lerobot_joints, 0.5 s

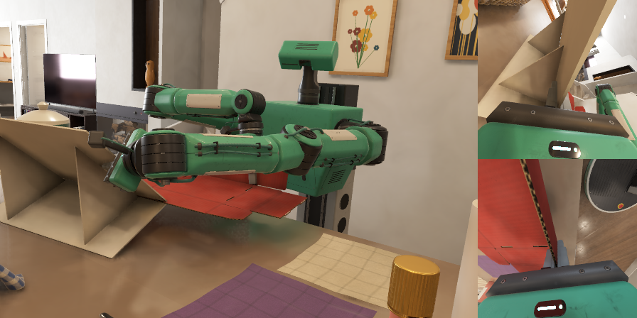R joints 102 10 -85 108 -84 80 -6, 444 121 1019, 9 25 -96, -96 -25 -16, 3. L joints 92 6 -65 9 140 -92 -31, 836 76 1098, -4 -96 -27, -59 -19 78, 2. Torso joints 550. Base. Camera 1220 814 1286, -70 -68 -20, -70 71 6
{"right_j1.pos": 102.1, "right_j2.pos": 10.2, "right_j3.pos": -84.5, "right_j4.pos": 108.4, "right_j5.pos": -84.3, "right_j6.pos": 79.7, "right_j7.pos": -6.1, "right_grip.pos": 3, "left_j1.pos": 91.9, "left_j2.pos": 5.5, "left_j3.pos": -65.3, "left_j4.pos": 8.6, "left_j5.pos": 140.0, "left_j6.pos": -91.6, "left_j7.pos": -30.8, "left_grip.pos": 2, "t1.pos": 550.2, "forward.pos": 0.0, "left.pos": 0.0, "turn_left.pos": 0.0}

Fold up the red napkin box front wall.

{"right_j1.pos": 102.0, "right_j2.pos": 10.1, "right_j3.pos": -84.4, "right_j4.pos": 108.2, "right_j5.pos": -83.7, "right_j6.pos": 79.8, "right_j7.pos": -6.1, "right_grip.pos": 0, "left_j1.pos": 92.4, "left_j2.pos": 4.0, "left_j3.pos": -60.9, "left_j4.pos": 6.0, "left_j5.pos": 134.7, "left_j6.pos": -93.0, "left_j7.pos": -31.3, "left_grip.pos": 0, "t1.pos": 550.0, "forward.pos": 0.1, "left.pos": -0.1, "turn_left.pos": 0.0}
